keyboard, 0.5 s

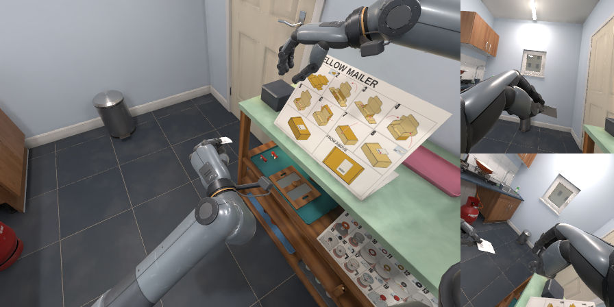R 139 239 474, -27 94 20, -73 -33 60, 18, tips 17 30 123, 25 64 125, 6 64 125, -14 64 121. L -34 399 403, 12 40 91, 72 60 -36, 0, tips 16 -39 123, 24 -49 124, 6 -44 65, -13 -42 58. Base. Camera 1396, 0 73 68, 100 0 0

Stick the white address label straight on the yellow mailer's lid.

R> d1 r1 x1 L> d1 w1 B -113 15 -15.9
